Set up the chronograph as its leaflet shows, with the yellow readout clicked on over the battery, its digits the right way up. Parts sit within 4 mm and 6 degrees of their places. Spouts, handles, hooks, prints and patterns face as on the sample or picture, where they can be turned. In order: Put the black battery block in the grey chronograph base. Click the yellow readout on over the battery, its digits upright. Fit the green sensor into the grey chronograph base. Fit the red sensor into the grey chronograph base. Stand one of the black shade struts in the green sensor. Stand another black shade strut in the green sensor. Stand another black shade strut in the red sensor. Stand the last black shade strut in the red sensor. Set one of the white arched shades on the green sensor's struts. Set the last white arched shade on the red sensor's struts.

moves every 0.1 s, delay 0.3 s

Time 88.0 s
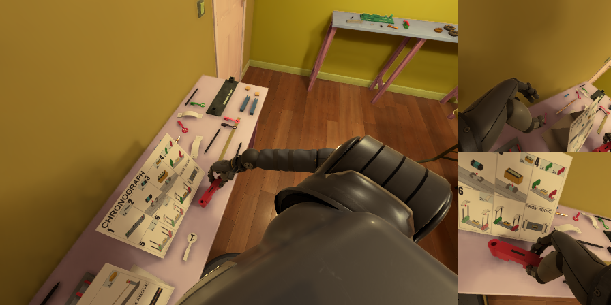C554 R483681342480594472419500558020t515527624i524563625m507563624r490540558l479540553e583606319 L372610255547558567582499442038t515480624i524427626m506427625r490460566l479461559e391536149 E460554

R498493500500509494500
R497490502500513492500r499501499
R496487504500514492500
R496485506499515491500
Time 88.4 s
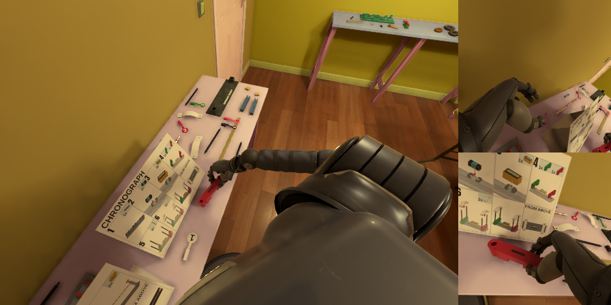C554 R483680342481594473421502561020t515527624i524563625m507563624r490541557l478541551e583607317 L372610255547558567582499442038t515480624i524427626m506427625r490460566l479461559e391536149 E460554

R495479508499515490500
R495472511499513490500
R499464515499508493500
R505457517498501496500
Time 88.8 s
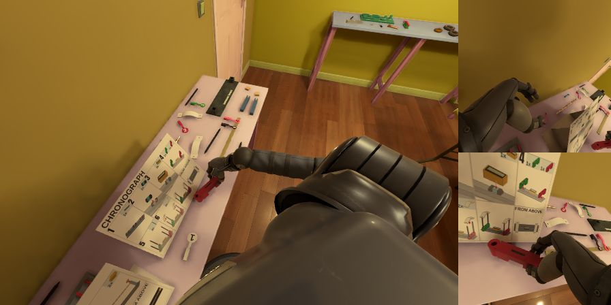C554 R482675343488596475436512576020t515527624i524563625m507563624r490542556l478541551e580613312 L372610255547558567582499442038t515480624i524427626m506427625r490460566l479461559e391536149 E460554

R514455515498494500500
R522457512498489503500e528462520
R529460510499486505500
R532463508499484507500
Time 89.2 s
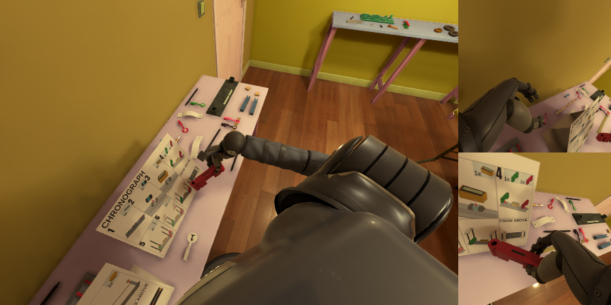C554 R482660350495597475448519583020t515527624i524563625m507563624r490542556l478541551e575612318 L372610255547558567582499442038t515480624i524427626m506427625r490460566l479461559e391536149 E460554

R532468504499485507500
R530472502499487506500e532449498
R528475501499487505500e524473487 L500500500
R529477501499488505500e517504473
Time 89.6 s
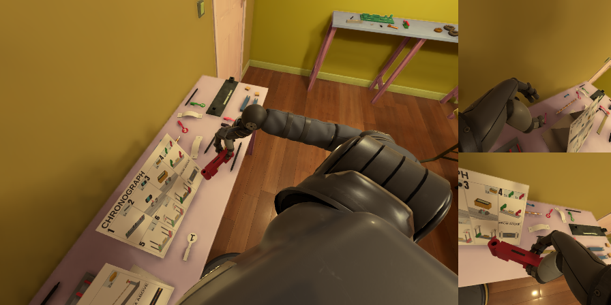C554 R494642354494596472431516571020t515527624i524563625m507563624r490542556l478541551e590593324 L372610255547558567582499442038t515480624i524427626m506427625r490460566l479461559e390536149 E460554

R532478501500489505500e513520466
R538477499500488506500e509520467
R542475498499487506500
R541477497499488505500
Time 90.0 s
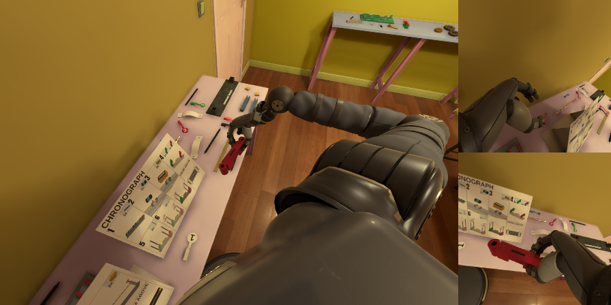C554 R507631355492595470417510556020t515527624i524563625m507563624r490542556l478541551e602581318 L372610255547558567582499442038t515480624i524427626m506427625r490460566l479461559e391536149 E460554

R536482497499490504500
R526488498499493502500
R517492498499496501500
R509496499
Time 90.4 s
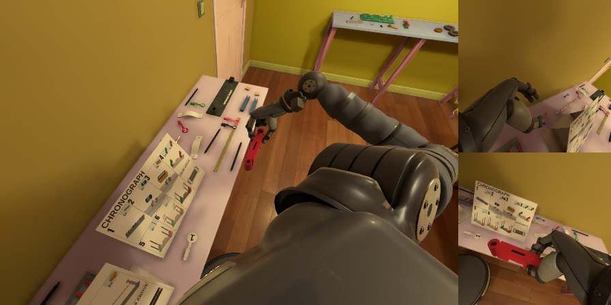C554 R524620354489595469408502540020t515527624i524563625m507563624r490542556l478541551e605588305 L372610255547558567582499442038t515480624i524427626m506427625r490460566l479461559e390536149 E460554

hold
hold
hold
B500500501
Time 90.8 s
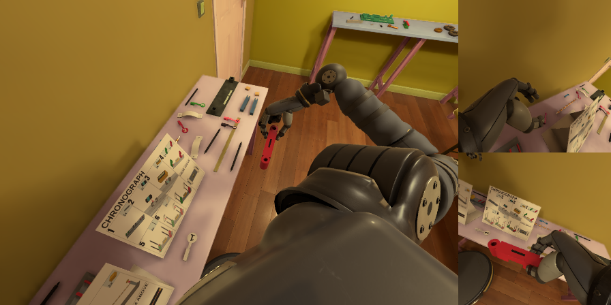C554 R532616353488594468406499533020t515527624i524563625m507563624r490542556l478541551e606589301 L372610255547558567582499442038t515480624i524427626m506427625r490460566l479461559e390536149 E460554

B500500505
B500500511
B500500519
B500500526
L499500499 B500500532
